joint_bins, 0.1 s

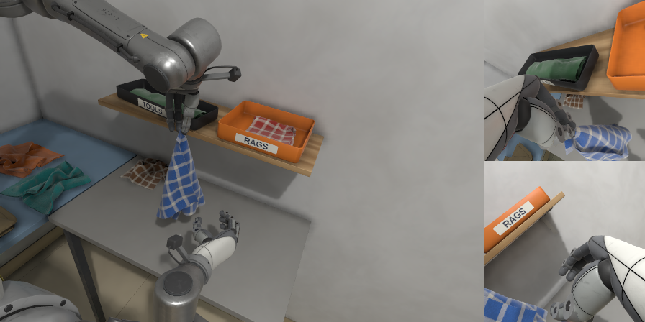R joints 25 57 -75 141 -42 -84 171, 496 -159 236, 74 62 -26, 65 -76 0, 44, tips 14 21 134, 25 81 135, 7 81 135, -12 81 131. L joints 123 32 -91 105 102 -99 135, 570 -29 423, -9 0 -100, -71 -71 6, 0, tips 17 -43 134, 24 -51 135, 7 -54 135, -12 -52 131. Torso joints 761. Base. Camera 62 -352 752, 78 25 -57, 38 -91 13

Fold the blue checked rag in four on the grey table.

128 128 128 128 128 128 128 109 128 128 128 128 128 128 128 128 128 128 128 128 128 128 128 128 128 128 128 1 128 128 128 128 128 128 128 128 128 128 128 128 128 128 128 128
